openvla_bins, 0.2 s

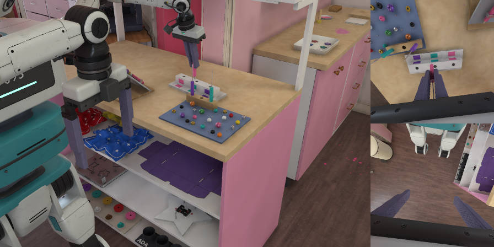R -169 46 749, 1 85 52, 55 -44 71, 128. L 36 -239 1398, 18 72 67, -75 -33 57, 11. Base. Camera 665, -1 -85 -52

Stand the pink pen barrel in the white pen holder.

128 128 128 128 128 128 255 112 117 156 129 132 130 14 128 128 128
